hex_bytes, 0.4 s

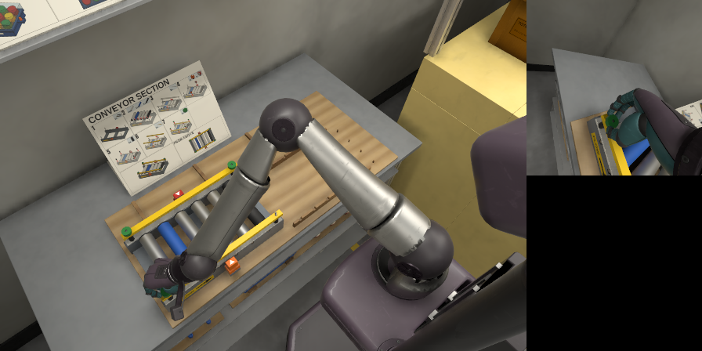R -260 995 304, 0 100 0, -99 0 14, 19, tips 13 31 124, 25 64 125, 5 67 125, -10 43 56, -22 42 51. Base. Camera 1130, -1 83 56, 100 1 0

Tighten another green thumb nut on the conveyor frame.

8008008008008008009BB7FD75480A7FA8858087FF8718098027E98367FD7FE829800800800
